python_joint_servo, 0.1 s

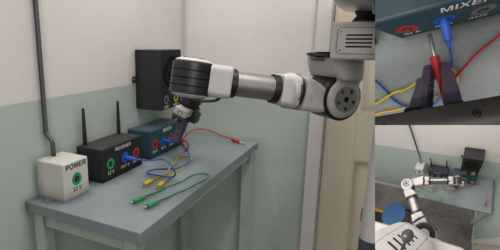R joints -45 99 92 118 -75 -78 -76, 738 -108 77, 37 0 -93, 0 -100 0, 12. Torso joints 635. Base. Camera 130 992 398, 45 -87 -22, -89 -46 0
arm.servo_j([-0.778, 1.719, 1.609, 2.065, -1.316, -1.368, -1.330])
arm.gripper.move(0.012)
torso.move(0.635)
base.move(0.000, 0.000, 0.000)

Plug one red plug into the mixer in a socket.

arm.servo_j([-0.829, 1.698, 1.627, 2.071, -1.291, -1.346, -1.289])
arm.gripper.move(0.000)
